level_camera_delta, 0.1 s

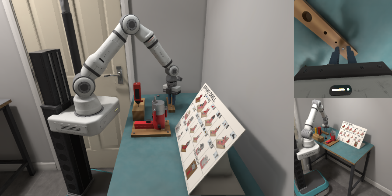R 140 515 1100, 0 100 0, 75 0 -67, 20. Camera 564, -2 39 92, 100 5 0

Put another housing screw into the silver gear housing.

R500512500
